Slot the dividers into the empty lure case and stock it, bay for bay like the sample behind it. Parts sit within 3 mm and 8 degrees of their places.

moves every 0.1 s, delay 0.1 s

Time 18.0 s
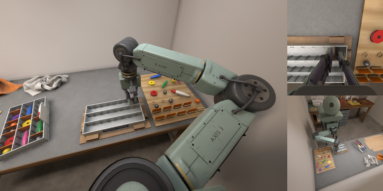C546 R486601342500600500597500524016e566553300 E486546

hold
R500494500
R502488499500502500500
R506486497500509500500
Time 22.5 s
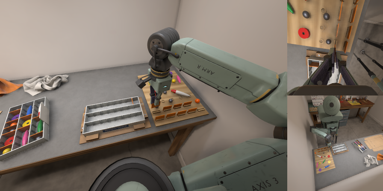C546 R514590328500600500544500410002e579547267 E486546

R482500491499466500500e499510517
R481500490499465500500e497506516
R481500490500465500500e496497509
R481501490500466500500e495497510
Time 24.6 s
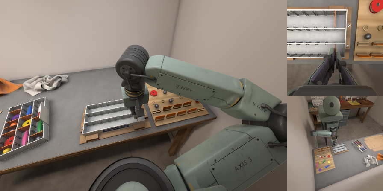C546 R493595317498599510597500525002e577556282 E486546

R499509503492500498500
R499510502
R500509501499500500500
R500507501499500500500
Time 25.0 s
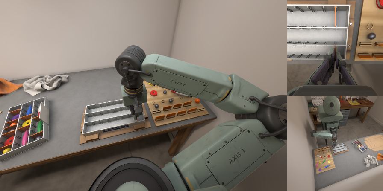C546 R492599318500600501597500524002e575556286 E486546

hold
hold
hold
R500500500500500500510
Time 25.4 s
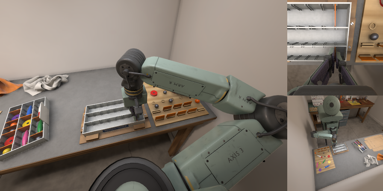C546 R492601318500600500597500525002e575557286 E486546

hold
hold
hold
hold
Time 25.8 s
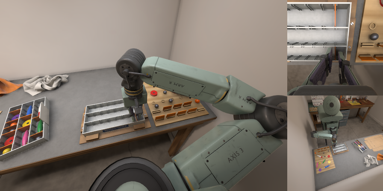C546 R492601318500600500597500525016e575557286 E486546

hold
hold
hold
hold
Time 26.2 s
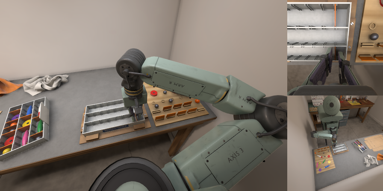C546 R492601318500600500597500525016e575557286 E486546

R501494500500501500500
R502488500500503500500
R505486500500509500500e501487490
R510487500500517500500
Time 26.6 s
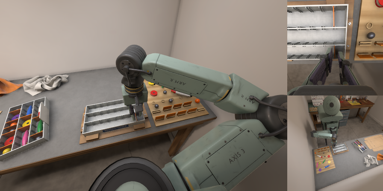C546 R493598318500600500598500521016e575556286 E486546

R515492500500525500500
R519498501500531500500
R520500501500534500500
R520500501500534500500e505488471
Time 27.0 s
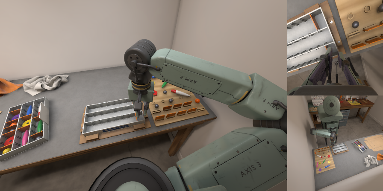C546 R500595318500600500598500481016e577550277 E486546

R520500501500534500500e503486471
R521500501500534500500e501486471
R521500501500534499500
R520500501500534499500
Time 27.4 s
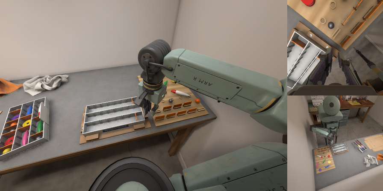C546 R509595319500600500576500435016e579545264 E486546

R520500501500534500500e504504483
R519500500500531500500e505508487
R516504500500525500500
R510507500500517500500
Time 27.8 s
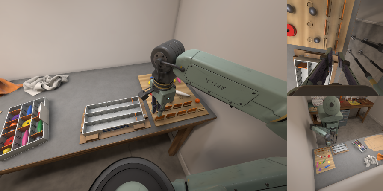C546 R517595319500600500536500407016e580545255 E486546

R505508501500509500500
R502507501
R500504500
hold
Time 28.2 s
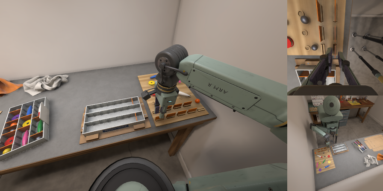C546 R519598319500600500525500403016e580545253 E486546

hold
R500506500
R500511500
R500510500500501499500
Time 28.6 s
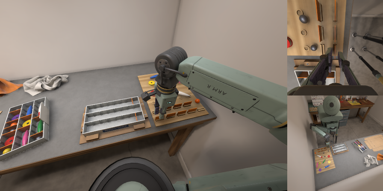C546 R519600319499600500525500403016e581545253 E486546

R500507500
hold
hold
R500500500500500500484
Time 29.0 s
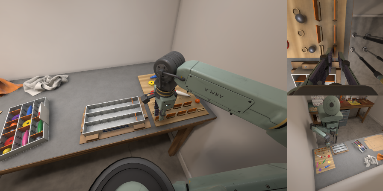C546 R519603319500600500524500403016e581546253 E486546

hold
hold
hold
hold
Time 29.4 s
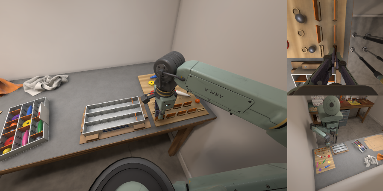C546 R519603319500600500524500403002e581546253 E486546

hold
hold
hold
R500493500
R500485500
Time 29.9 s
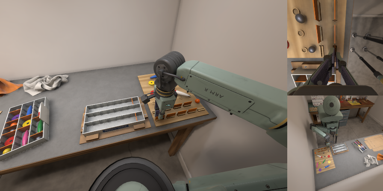C546 R519603319500600500524500403002e581546253 E486546

R499476500500499500500
R497472500500497500500
R489478502500490500500
R481489503500482500500e497497519
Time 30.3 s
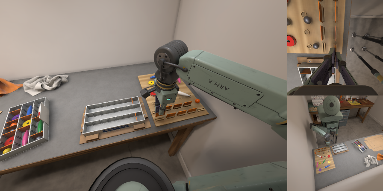C546 R519594319500600500526500404002e580543253 E486546

R473496504500473500500e496501529
R469499504500468500500e495504536
R466501505500467500500e493505540
R464501505500465501500e491506541
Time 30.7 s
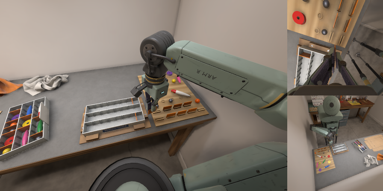C546 R508590321501600500559500419002e578543265 E486546

R465500505500465501500
R466500505500466500500
R466500505500467500500
R465500504500466500500
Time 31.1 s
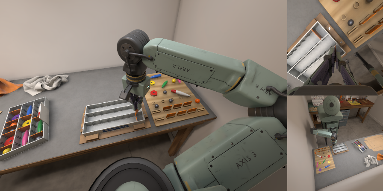C546 R493590323500600500592500460002e573545283 E486546

R466500504501466500500
R469501505503469501500
R476503504507476502500e488505518
R484506503510484502500
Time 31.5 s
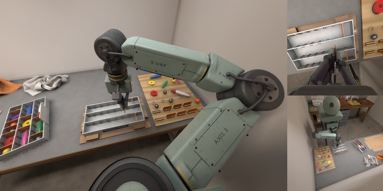C546 R478591325500600502600500509002e564548300 E486546

R492507501508492502500
R497507501503497501500
hold
hold
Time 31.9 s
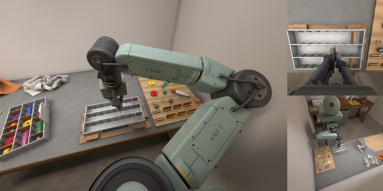C546 R474594326497599512597500524002e563550302 E486546

hold
R501503498
R501506496
R501505497
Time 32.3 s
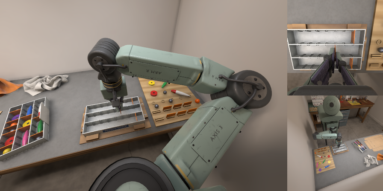C546 R474595325497599512597500524002e563551302 E486546

R500503498498500499500
R500504500494500499500
R499507503491500498500
R499510503493500498500
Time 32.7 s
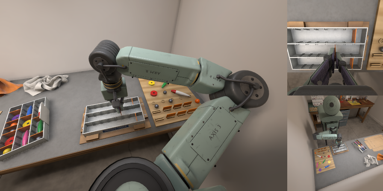C546 R474596325498600506597500524002e563551303 E486546

R499510502496500499500
R500509501498500500500
R500507500
R500503500
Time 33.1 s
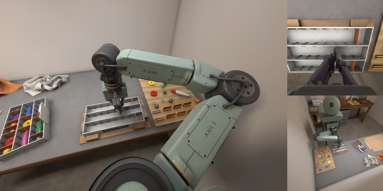C546 R474601326500600500597500524002e561553306 E486546

hold
hold
R500500500500500500510
hold
hold
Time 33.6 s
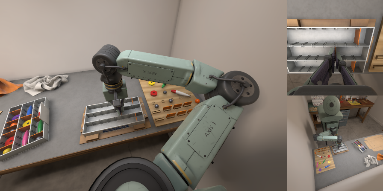C546 R474601326500600500597500524004e561554306 E486546

hold
hold
hold
R501494500500501500500
R503488501500503500500
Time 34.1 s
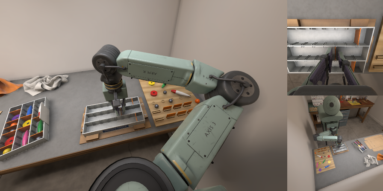C546 R474601326500600500597500524016e561554306 E486546

R512486502500509500500
R522488503500517500500
R532493504500525500500
R539497505500531500500
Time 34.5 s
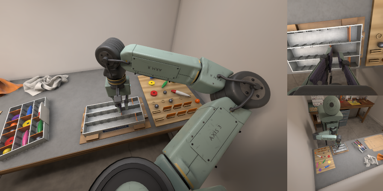C546 R479596326500600500599500511016e564551301 E486546

R542500505500534500500e522495460
R543500505500535499500e520493459
R543500505500534499500e516494461
R543500506500534500500e514495461
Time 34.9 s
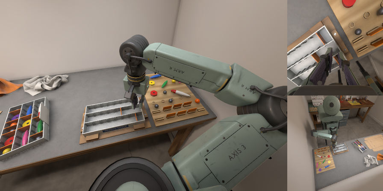C546 R496595329500600500593500462016e574550284 E486546

R542500506500534500500
R543500506500535499500
R542500506500533499500
R540500505500531500500
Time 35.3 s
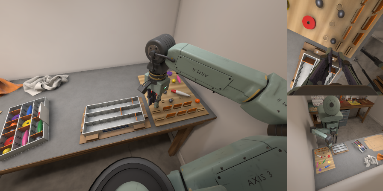C546 R515595331500600500561500421016e579548268 E486546

R532504504500525500500
R522507503500518500500
R511508502500510499500
R504507500
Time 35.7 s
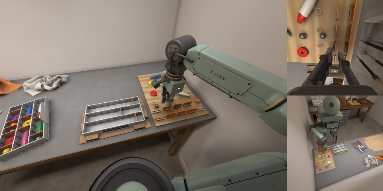C546 R529596333499600500527500404016e581547259 E486546

R500504500
hold
hold
hold
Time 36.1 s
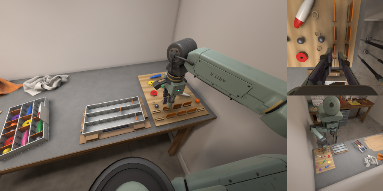C546 R530598333500600500525500403016e581548259 E486546

R500506500
R500511501
R500511501
R499507500
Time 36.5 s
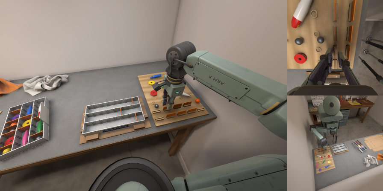C546 R530601333500600500525500403016e581549259 E486546

hold
R500501500
R500500500500500500484
R500500500
